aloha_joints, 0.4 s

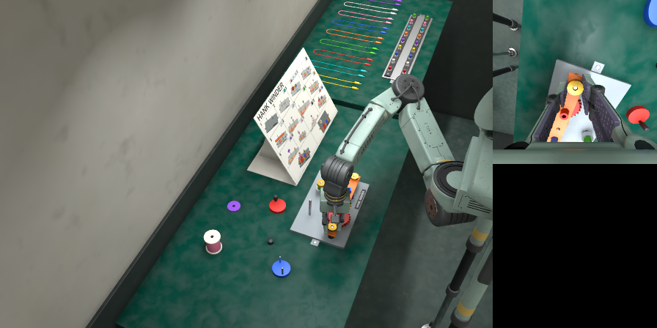R joints 57 110 -79 137 112 -84 152, 529 82 71, -1 -1 -100, 95 31 -1, 25. Torso joints 600. Base. Camera 300 1018 1361, 33 -60 -73, -91 -42 -6
[1.000, 1.912, -1.370, 2.390, 1.952, -1.461, 2.656, 0.21, 0.600, 0.000, 0.000, 0.000]

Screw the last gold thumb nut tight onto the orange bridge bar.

[0.986, 1.833, -1.343, 2.394, 1.914, -1.529, 2.254, 0.33, 0.600, 0.000, 0.000, 0.000]
